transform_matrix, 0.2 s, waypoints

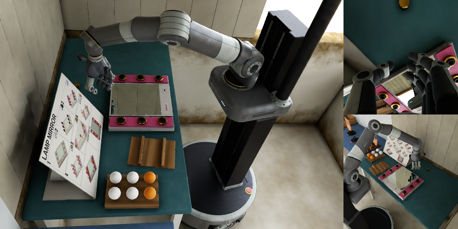R 635 -245 926, -2 -1 -100, -77 -64 3, 34, tips 0 -30 176, 30 28 178, 0 28 178, -30 28 178. Base. Camera 745 837 1923, -29 -62 -73, -94 31 11
matrix: 0.639 -0.769 -0.024 0.635 -0.770 -0.638 -0.014 -0.245 -0.005 0.027 -1.000 0.926; gripper: 0.034; thumb: 0.000 -0.030 0.176; index: 0.030 0.028 0.178; middle: 0.000 0.028 0.178; ring: -0.030 0.028 0.178
base: 0.000 0.000 0.000

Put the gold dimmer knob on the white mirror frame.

matrix: 0.619 -0.785 -0.013 0.667 -0.785 -0.619 -0.010 -0.286 0.000 0.016 -1.000 0.924; gripper: 0.035; ring: -0.030 0.027 0.178
